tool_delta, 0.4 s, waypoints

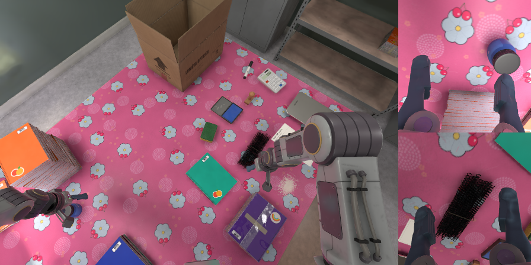R 244 734 132, 0 100 0, -100 0 -9, 72. L -466 719 -1, 0 100 0, -84 1 -54, 72. Base. Camera 1297, 0 93 36, 100 0 0

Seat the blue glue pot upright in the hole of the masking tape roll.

R500500500500500500500 L482582537499499489500 B500500500
